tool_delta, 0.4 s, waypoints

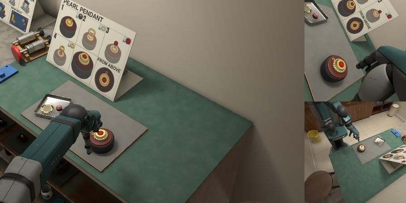R -175 1000 851, 8 100 -2, 18 0 98, 70, tips 15 -12 123, 15 102 125, 7 44 74. Camera 1164, 1 70 71, 100 -1 0

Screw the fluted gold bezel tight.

done
